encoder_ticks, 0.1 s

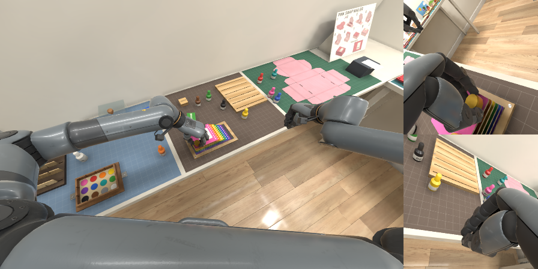R joints 43 100 -72 128 40 -35 67, 521 -322 154, 1 1 -100, 100 8 1, 0, tips 16 41 123, 24 52 125, 6 50 124, -13 41 61. L joints 40 58 -60 119 82 -49 -37, 454 48 84, 6 -6 -100, 5 100 -6, 18, tips 17 -28 123, 25 -63 124, 6 -62 124, -14 -43 56. Torso joints 698. Base. Head 4 56. Camera 120 5 641, 56 4 -83, 7 -100 0
2538,3181,1233,3504,2503,1650,2808,0,16,41,123,24,52,125,6,50,124,-13,41,61,2507,2709,1368,3406,2983,1491,1633,18,17,-28,123,25,-63,124,6,-62,124,-14,-43,56,698,0,0,2048,2092,2685

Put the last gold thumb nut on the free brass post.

2538,3180,1233,3504,2505,1650,2807,0,17,45,122,24,50,124,6,50,123,-13,42,61,2581,2643,1373,3284,3191,1326,1303,3,18,-40,120,25,-57,123,6,-56,122,-13,-43,56,698,0,0,2048,2092,2684
